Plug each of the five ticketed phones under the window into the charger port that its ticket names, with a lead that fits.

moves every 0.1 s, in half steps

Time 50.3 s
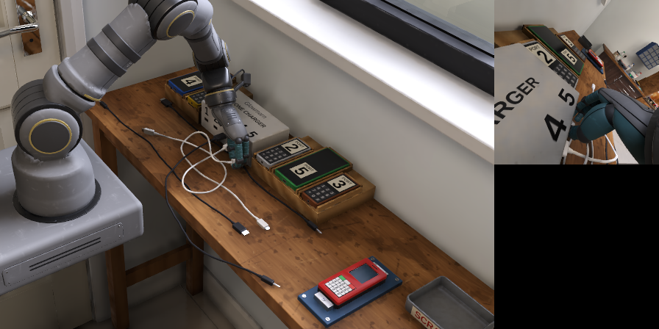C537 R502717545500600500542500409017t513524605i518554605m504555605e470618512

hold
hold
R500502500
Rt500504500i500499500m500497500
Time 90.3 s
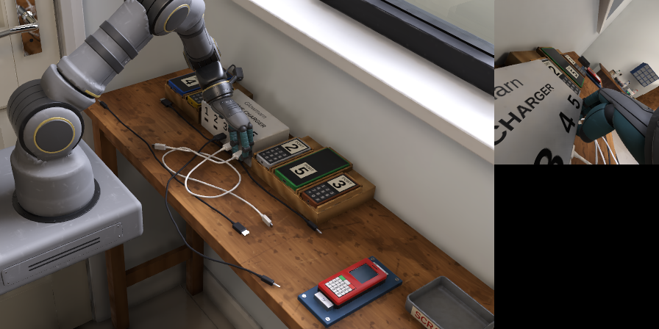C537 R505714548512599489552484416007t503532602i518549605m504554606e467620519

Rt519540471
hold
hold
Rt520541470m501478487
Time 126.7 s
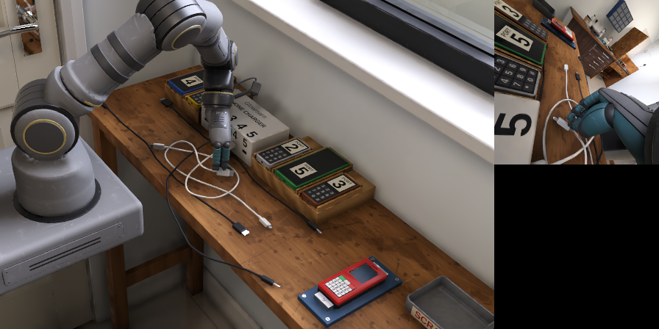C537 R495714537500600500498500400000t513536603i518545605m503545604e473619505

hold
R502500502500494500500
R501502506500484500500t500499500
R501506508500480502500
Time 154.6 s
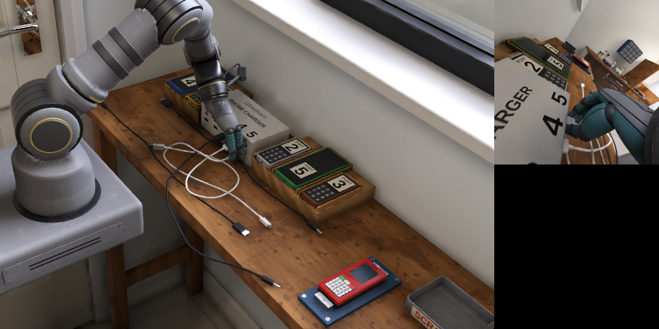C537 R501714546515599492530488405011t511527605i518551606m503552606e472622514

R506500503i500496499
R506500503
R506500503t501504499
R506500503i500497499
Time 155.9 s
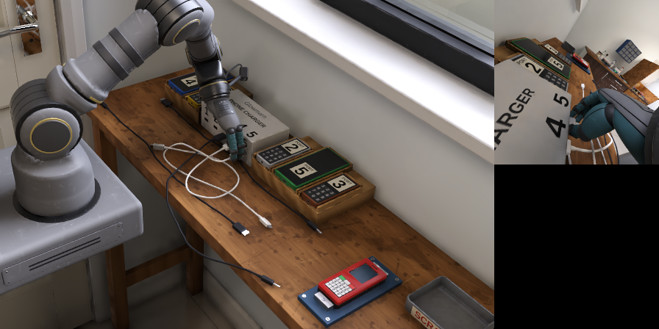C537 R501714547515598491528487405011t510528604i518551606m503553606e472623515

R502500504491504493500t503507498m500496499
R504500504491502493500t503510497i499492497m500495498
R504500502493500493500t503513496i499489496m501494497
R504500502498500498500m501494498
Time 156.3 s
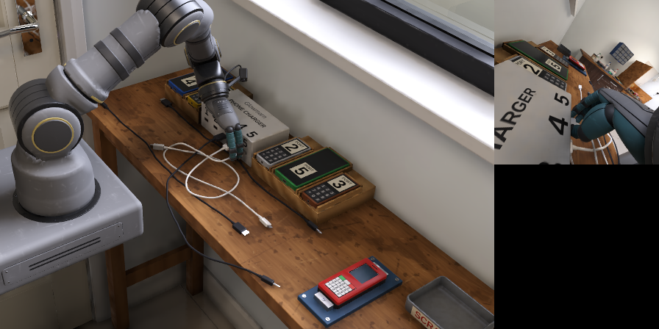C537 R501714547519597486525481405011t510528604i518551606m503553606e472625518

R506498503504500500500t504515495i499489496m501493497
Rt504516494i499488495
Rt505516495m501492497
Rt505515495i500488496
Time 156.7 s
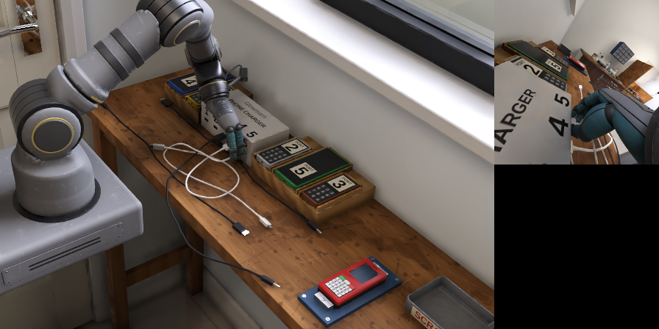C537 R502714547518597487525482405010t509529604i517551605m503553606e472624518

Rt505517494i500487495
Rt505516495
Rt504514495i498489496m501493497
R504500502502500500500t504511497i498491497m501494498
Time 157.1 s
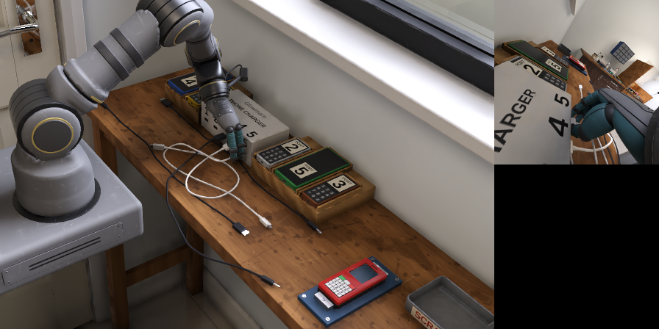C537 R502714547518597487525483405010t510529604i518551606m503553606e472624517

R506500503t504510497i499492497
R506500505502502500500t504509497
R507500507500502500500t504508498i499493498m501495498
Rt504507498i499493498
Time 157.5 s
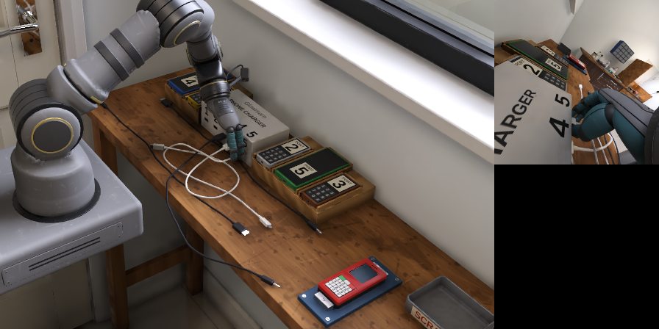C537 R502714547518598487524483405011t510529604i518552606m503554606e472624517

R509500507502502500500t504509498i499492498
Ri499491497m500494498e507506495
Rt504510498i499490497m500493498
Rt504508498i500491497
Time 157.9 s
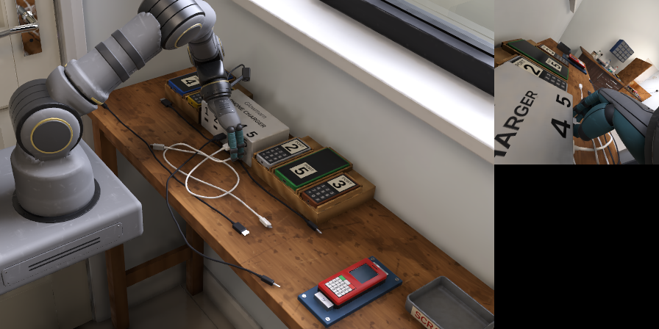C537 R502714547517598487523484404011t509530604i518552606m502554606e473625517

R508500505t504505499i500493498m501494498
Rt505503499i500494498
Rt505502499m501495498
Rt504501500i499495499
R506500505i499496499
R504498504t503506499i499493498m501494498
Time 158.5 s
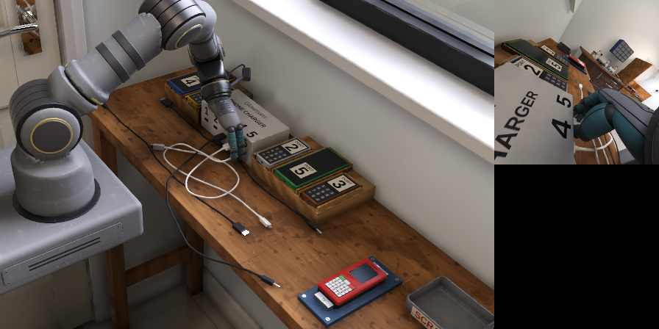C537 R502714547517598487523484404013t510528604i518552606m502555606e473625517

R503498506t503510497i500490496m502492497
R503498506500500498500t503508498i500491497m501493498
Rt502506498i500493498m501494498
R505500507502500500500t502507498i499491498m501493498
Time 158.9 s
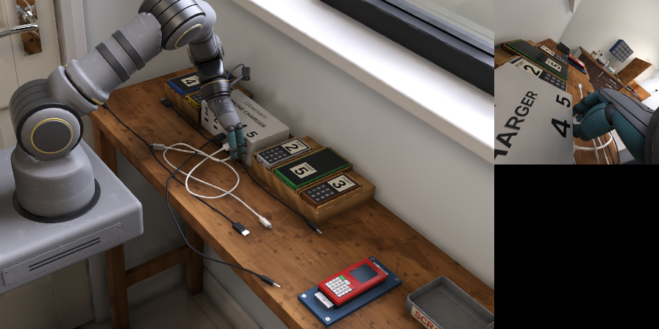C537 R502714547518598487523483404012t510529604i518552606m502555606e473625517

R505500507502500500500i499491497
Rt502506498
Rt502505499i499493498m501493498
Rt502503499m501494498
R505500507t502505499m501493498
Rt501504499
Rt501503500
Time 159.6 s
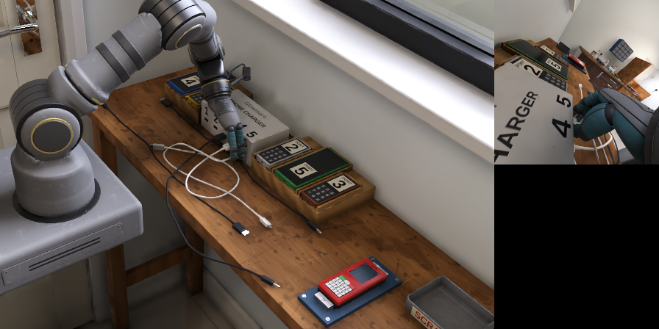C537 R502714548517598487523484404012t510529604i518553606m502555607e473625517

R507500507500498498500t501502500i500494498m502494498
R507500509
Rt502501499
R509502509502500500500i499495499m501494498
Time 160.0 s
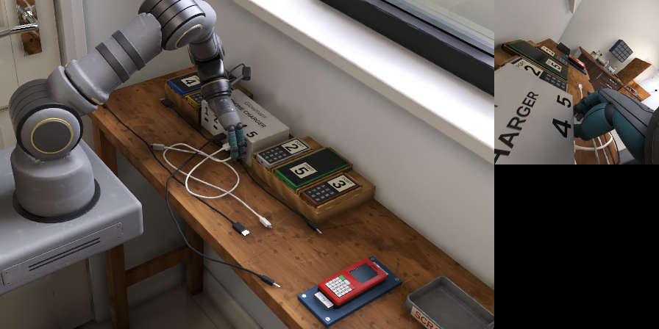C537 R502714548518598487523483404013t510529604i518553606m503556607e473626517

Rt502500500
R507502509t502504499i499492497m501492497
R505500509t502509498i499487496m502488496
Rt502515495i499483494m502486495
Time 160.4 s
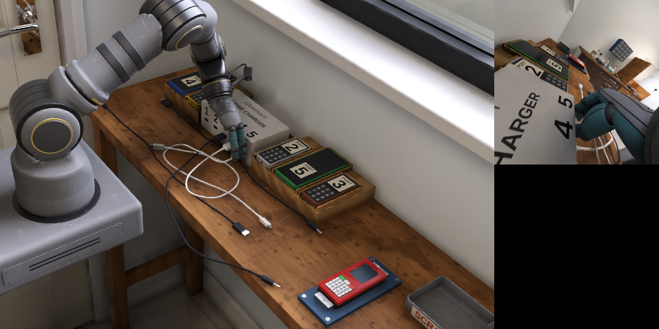C537 R503714548517598487522484404012t511530604i518553606m502557607e473626517

Rt502517493i499482493m502485494
Rt502514495i499484494m501487495
R501500506502498498500t502511496i499486495
R500500504504498496500t502510497m502488496
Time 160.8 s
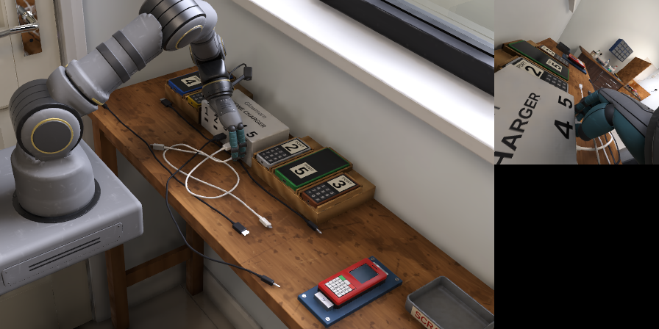C537 R503714548517598487522484404011t510531603i518553606m502557607e473626517

R498500502507498493500t502509497i499487496
R496500500509498489500t502508497m502489496
R496500500512498485500t501507498i498489496
R496500500514498481500t501506498m501491496
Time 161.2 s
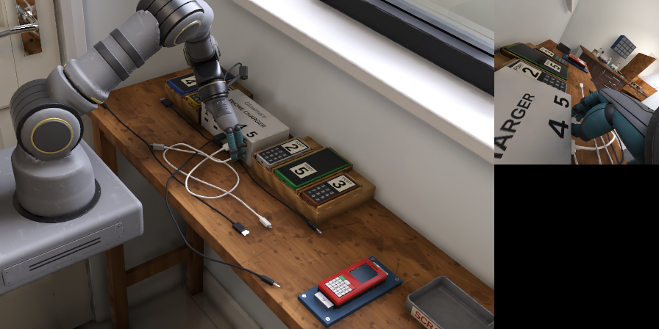C537 R502714547524597492522487403011t510530604i518552606m503555606e472624516

R496500500516500479500i499491497m501492497
R498500500516500479500i499490497m501492497
R500500502514500483500t501512496i499487495m501490496
R500500502509500487500t502514495
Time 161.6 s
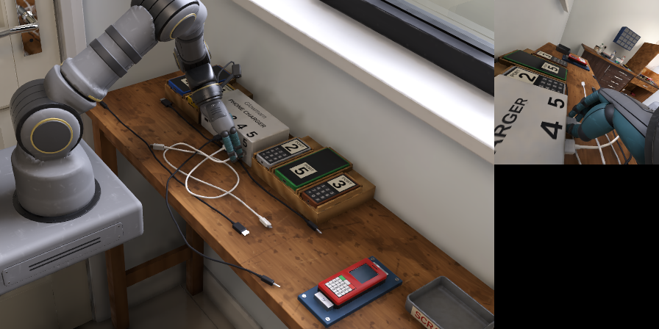C537 R502714547534594500521492402010t510529604i518551606m503554606e470621515

hold
Ri499488496m501490496
R504500504502498498500t502515494m501488495
Rt502516494i499489496
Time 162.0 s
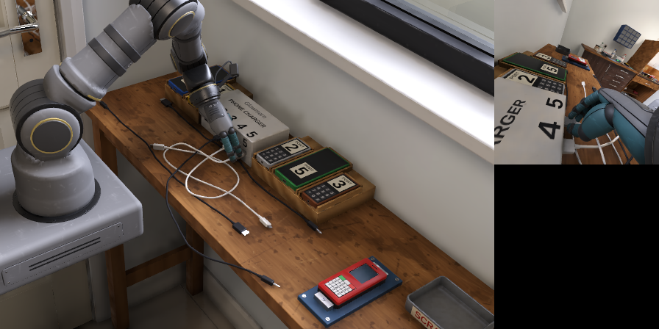C537 R501714547536593501521493402008t510531603i518548605m503554606e470620515

Rt502515495i499490496
R504502502t502512496m501490496
Rt502510497i499492497
Rt501505498i500496498m500495498
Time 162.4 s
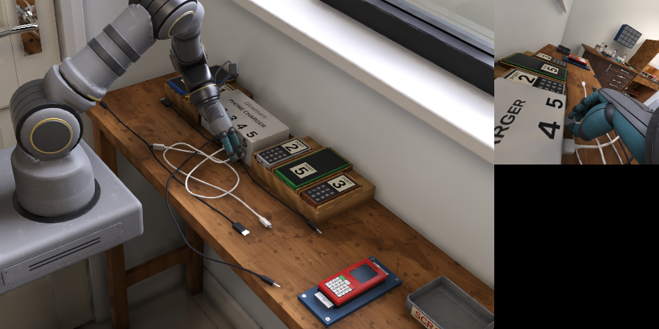C537 R501714547536593501521493402008t509531603i518548605m503555606e469620515

R502500500t500501500i501500500m500499500
R500498500t500499500i500501500m500501500
R498498498t500499500i500502500m500502500
Rt500498499i499503500m500502499
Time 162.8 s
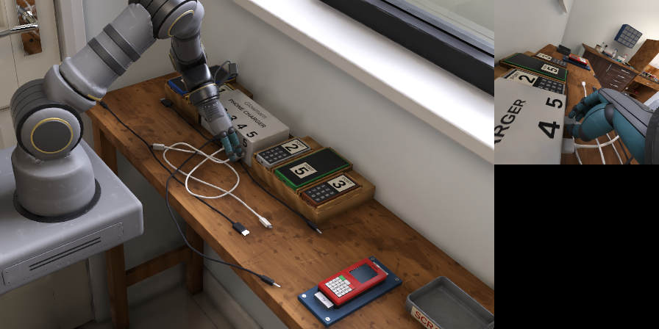C537 R501713547536593502521494402011t509530604i518550605m503557607e469619515

Rt500497499i500503500m500502499
R500498498500498502500t500497500i500504501m500503500
R498498496500496504500i500504500m500501500
R498498496499490510500i500502500
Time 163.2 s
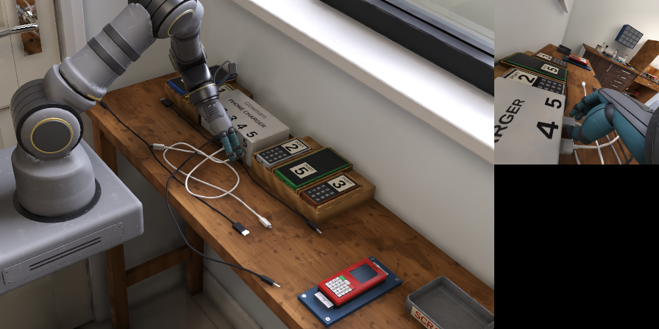C537 R501713547535594502522494403017t509527603i518554605m503559606e469619514

R499498494498482518500t502498501i500502500m501498500
R500498496498474524500t503497501
R503498494497472526500m501498499
R500498496495470528500
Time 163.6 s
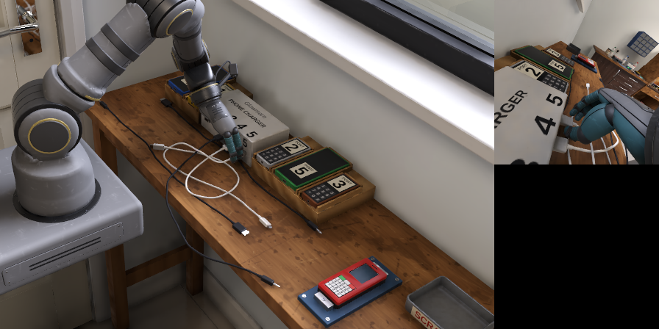C537 R501713546523597505536496407019t511524604i518555605m504557606e469617511

R500498496493470527500t501499500
R500498496491468527500m500499500
R502498496491470527500
R500498496492474523500
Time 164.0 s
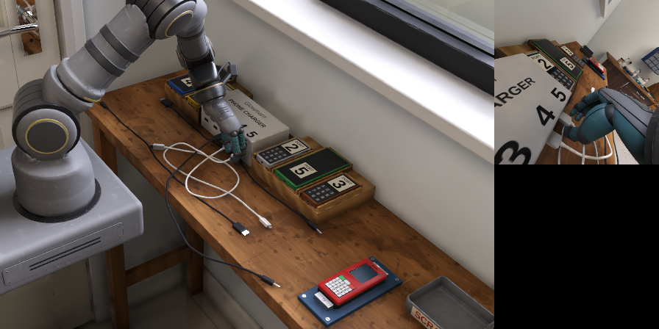C537 R500713546507600502552499415020t512523604i518556605m504556605e469616508

R500498496494480518500
R498500496495486512500
hold
hold
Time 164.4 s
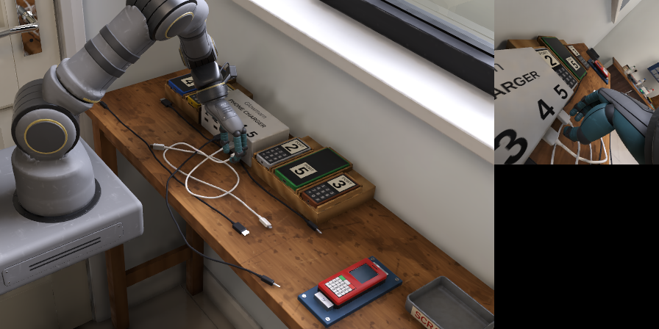C537 R499713545500600500558500419019t512523604i518556605m504556605e470616506

hold
hold
R504502504500506496500
R507506507501512490500
R509508509499516486500
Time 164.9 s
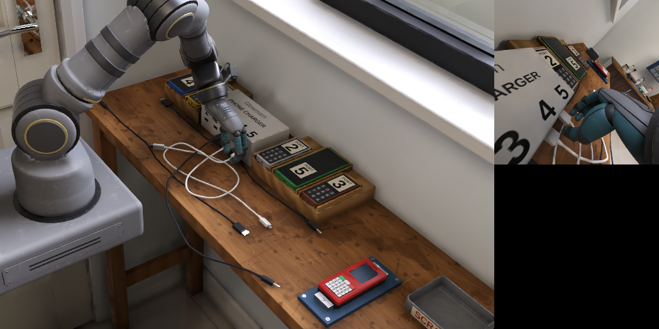C537 R500713546502600500556499417019t512523604i518556605m504556605e470616507

R507508509499518486500
R505506507499514490500
hold
hold
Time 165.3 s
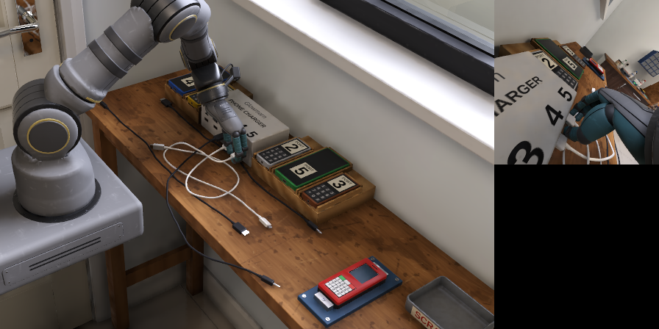C537 R501715547508600499549495413019t512524604i518556605m504556605e471619510

Rt501501500i500498500m500497500
Rt501504500i500496500m500495500
Ri500495500m500495500
Ri500495500m500501500
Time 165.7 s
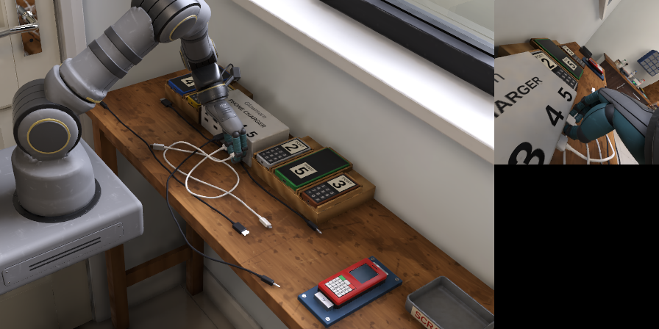C537 R501715547509600499549495413014t513526604i518553605m504553606e471619510

Rt500499501i500499500m500500499
Rt502518493i499488495m500492496
Rt504533483i498478489m500486494
Rt504530484m500488495
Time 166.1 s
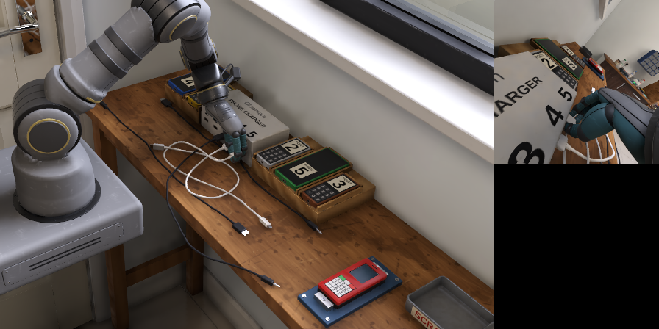C537 R501715547508600499549495413009t513529604i519551605m503551604e471619510

Rt505532482i498476488m501488495
Rt506537477i496472485m501487494
Rt507540472i497469482m501484492
R502500502500502498500
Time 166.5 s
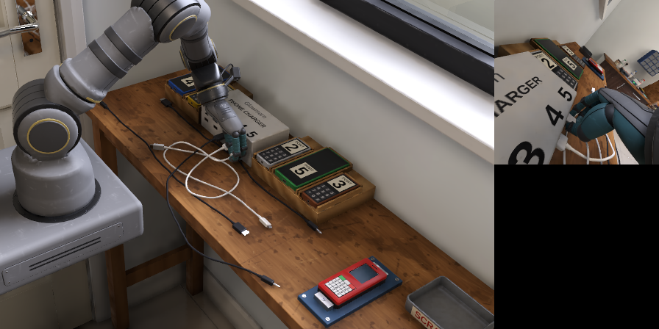C537 R501715547509600499549495413007t513530603i518551605m502548604e471619510

R504500502498504496500t506536478i498472486m501486494
Rt506539474i498469483m499484492
Rt507543469i497466480m500482491
Rt509545466i498464478m502481490
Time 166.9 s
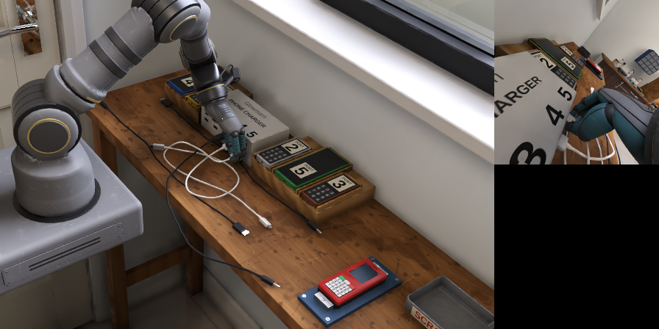C537 R501715547510599498547493412007t513531603i518551606m504549605e471619511

Rt509544465
Rt509545465i497464477m501481489
Ri497463476m502481489
R504498502500504498500
R503498506501508494500
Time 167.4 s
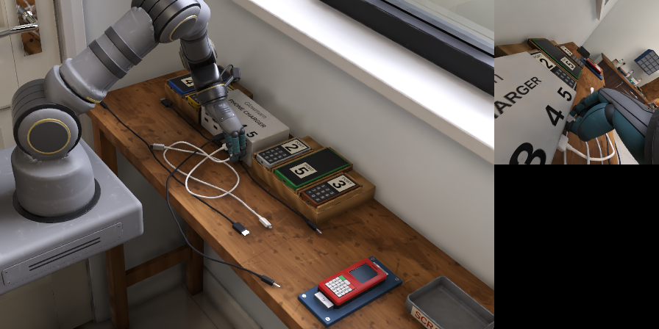C537 R501715547510599498547493412006t512530603i518551606m503548605e471619511

R505498509499512492500
R507498509499514490500
R509498511499514490500
R511500511497514488500
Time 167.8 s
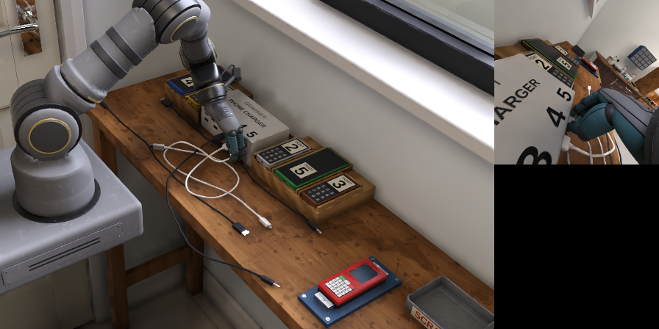C537 R501715547514599496541491409006t512530603i518551606m503548605e471621514

R511498511499512490500
R511498509
hold
hold
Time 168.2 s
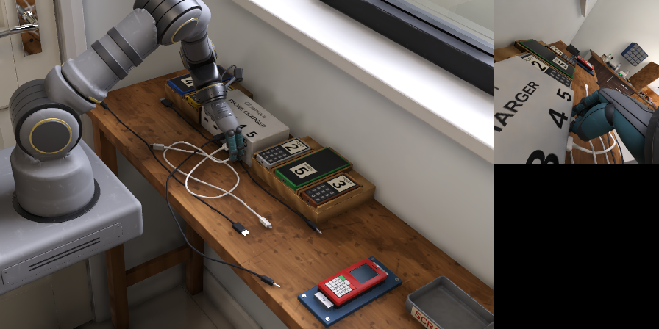C537 R501715547517598494534488407006t511531603i519551606m503549606e471622515

hold
R511496507
R512494505502496500500
hold
R512494505502498498500
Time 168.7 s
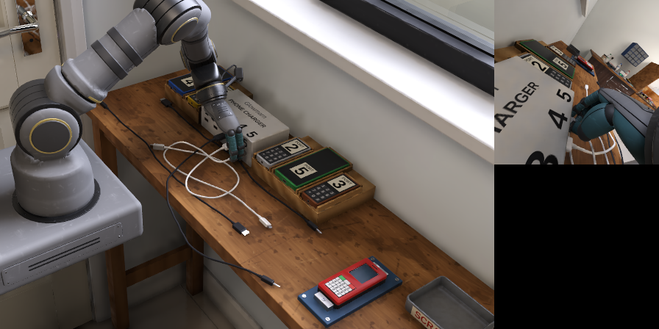C537 R501715547517598494535488407006t510531603i519551606m503549606e471622515

R511494507500500496500
R509494507500502496500
R509496509
hold
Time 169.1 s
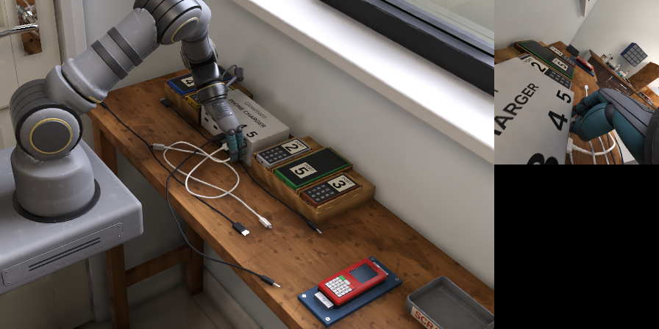C537 R501715547517598493534487407006t510531603i519551606m503549606e471622515

R509496507
hold
hold
R509494507502498502500
R509494507502498504500
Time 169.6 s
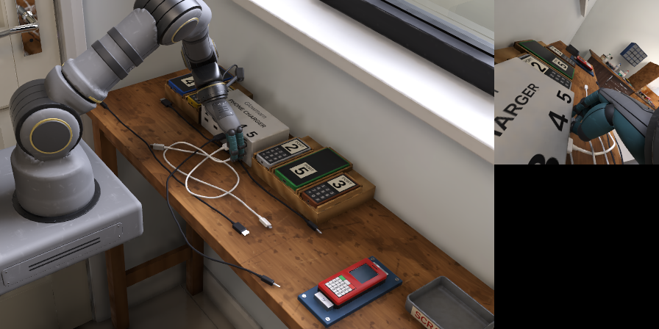C537 R501715547517598493534488407006t510531603i519551606m503549606e471622515

R511494507501496508500
R511492507501496508500
R511494509
R511494509500498500500
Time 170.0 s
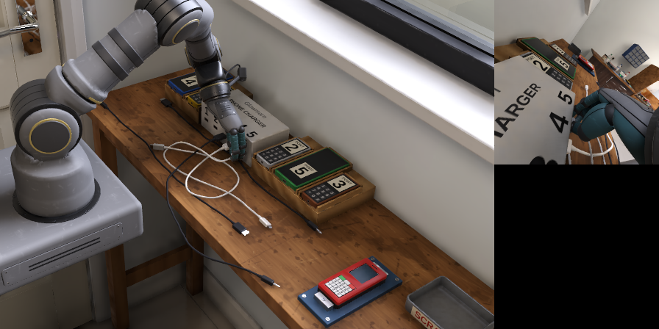C537 R502714547512599493536489407006t510531603i519551606m503550606e472622514

hold
hold
hold
R511496509502500498500
R513494511
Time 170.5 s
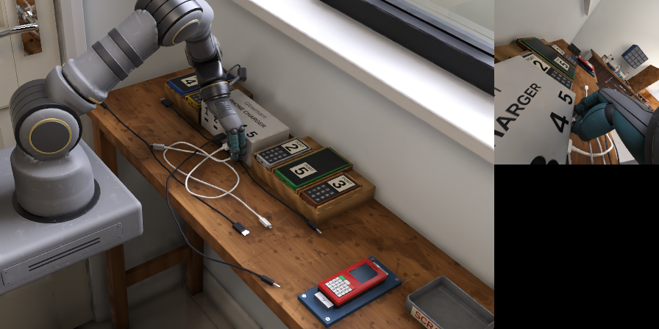C537 R502714547512599492535488407006t510531603i519551606m503550606e472623515

R513494511502502498500
R515494514500502498500
hold
hold
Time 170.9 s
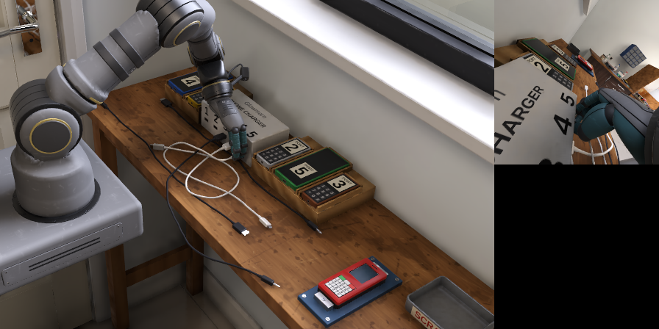C537 R502714548512599491534488407006t510531603i519551606m503550606e472623515

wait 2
R507496507t511542470i497466479m501480489
R504498504500500500500t507526487i498480490m501490494
R502498502t504502500i499498498m500502499
R500500500t503492501i500505499m500506499
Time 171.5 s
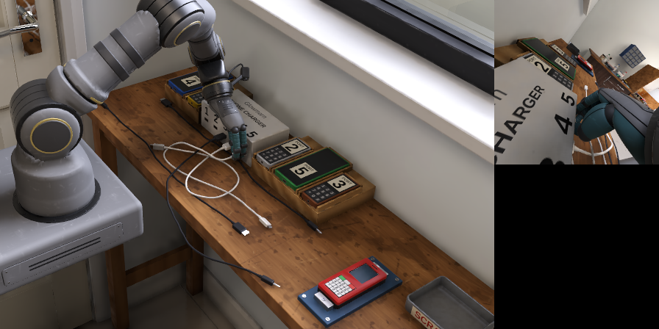C537 R502714548512599491534487407010t510530604i518553606m503552605e472623516

R498500498t503491501m500506500
R498500496t503491501i500503499m501505500
R497498494502496502500t501496500
R495496493504490504500t500498500i499500500m501500500
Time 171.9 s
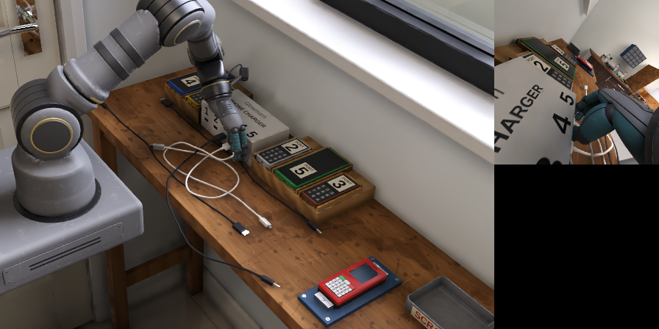C537 R502714548511599492535488407022t514523604i518557605m504557605e472623515

R495496491505482509500m500499500
R493496491509474513500
R495496489509470515500i500499500e496476461
R495494489508468517500t499501500e496476459
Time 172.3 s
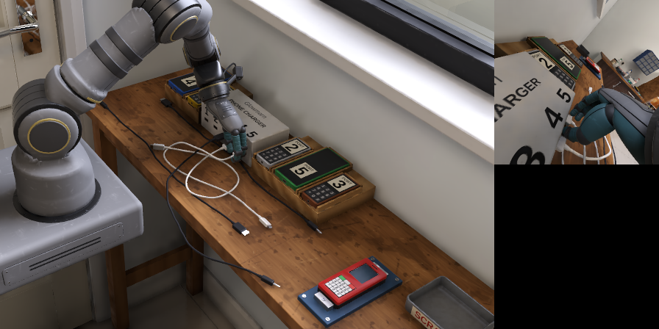C537 R501714546506600497548495413021t513522604i517556605m504556605e471619511

R495494491507472513500
R495494493505480511500
hold
R498498498502494504500
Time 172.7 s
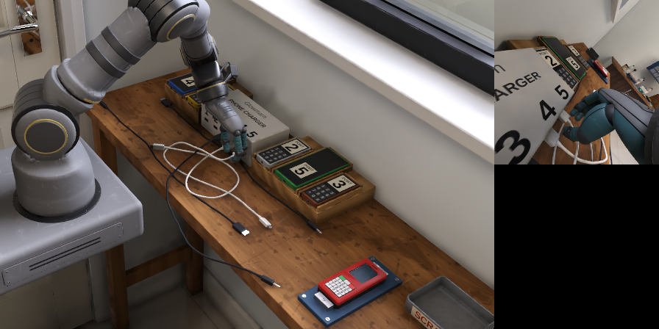C537 R500713546500600500558500418020t513523604i517555605m504556605e470616506

hold
hold
hold
R500492500500504498500
R498482504500506496500
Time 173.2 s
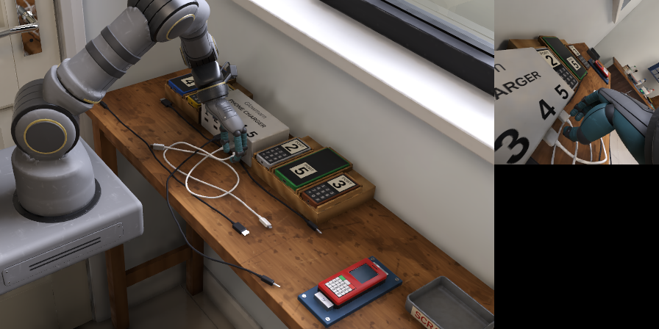C537 R499713546500600500558500419020t513523604i517555605m504556605e470616506

R490476517499510492500
R483480532499514488500
R480494544499514488500
R481510548499512490500
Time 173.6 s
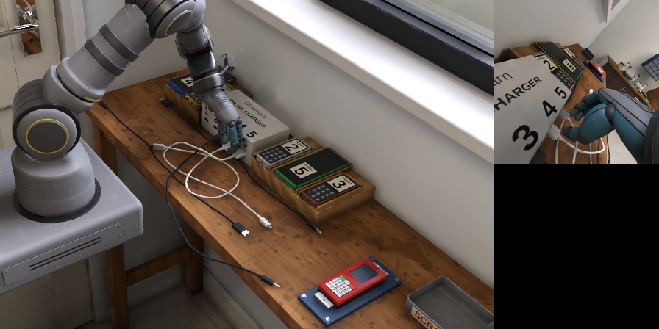C537 R497710550505600500553497415020t513523604i517555605m504556605e469616509

R488520537499508492500
R496524522
R501522510500502498500
R506518505
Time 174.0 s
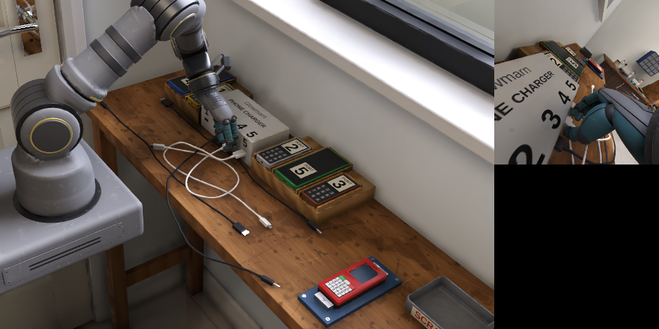C537 R496713555509600499549495413020t513523604i517555605m504556605e470620515

hold
hold
hold
Rt500501500i500499500m500498500
Rt500503500i500496500m500495500
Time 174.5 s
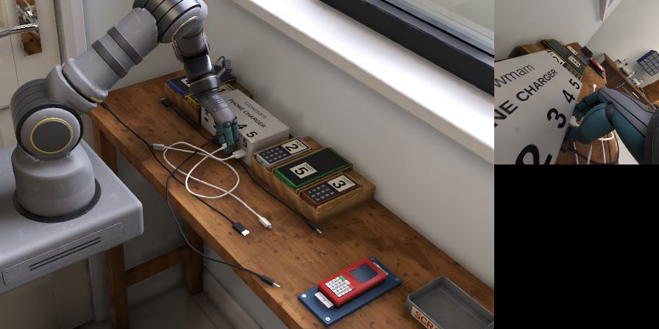C537 R497715555509600499549495413019t512524604i517555605m504556605e471621515

Rt500503500
Rt500503500i501500500m499500500
R500500500t500503500i500502500m500501500
Rt500503500i500502500
Rt500503500
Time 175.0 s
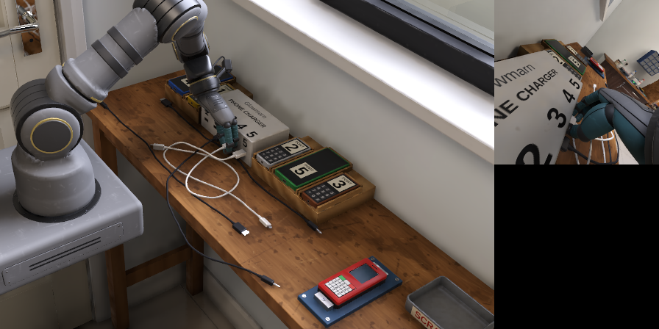C537 R497715555509600499549495413014t513528604i518555605m503555606e471621515

Rt501508498i500494499m500496499
Rt503523490i499483494m500490496
Rt504530484i499478491m500487495
Rt505533480i499477489m501488494
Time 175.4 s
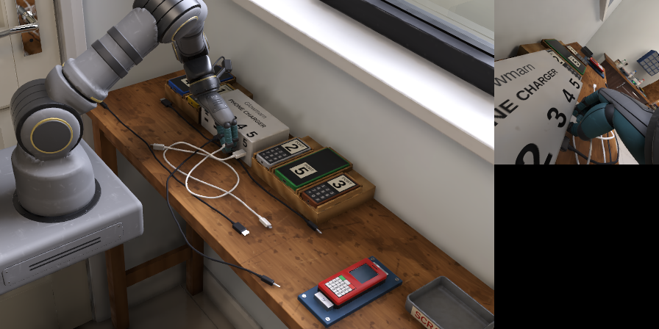C537 R497715555509600499549495413008t513531603i516553605m503551604e471621515

Rt505534480i501475489m501488495
R502498498t507537475i501472485m501487493
R502498500500504500500i499471485m501486493
R502498500498506498500t506533480i499474488m501487494
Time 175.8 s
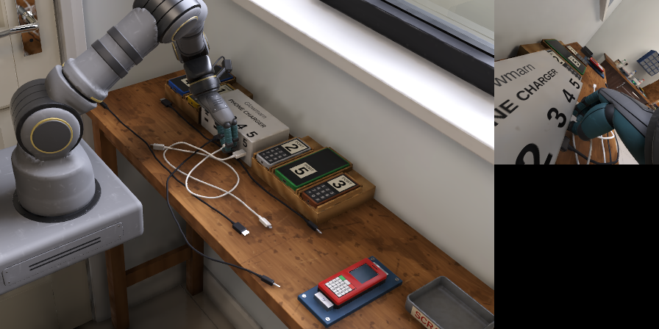C537 R497715555509600499549495413007t512532603i517553605m503551604e471622515

Rt506535478i499473487
Rt507539473i498470484m500484493
Rt508542468i497467481m500482491
Rt509544465i497466479m500481490
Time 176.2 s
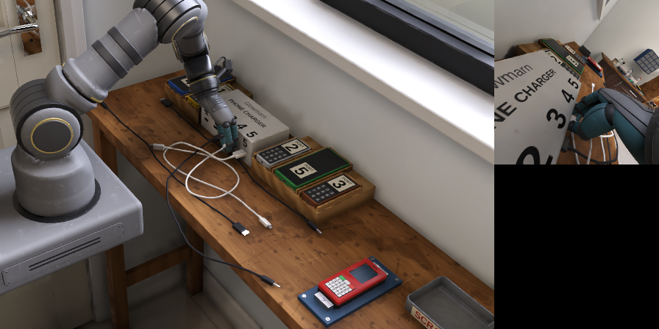C537 R496715555509600498547494412007t512532603i519553605m506551605e471622516

R504498502
Ri497466479
Rt509542468i497467481m502482491
R502498500500502500500t508538475i498471485m502484493
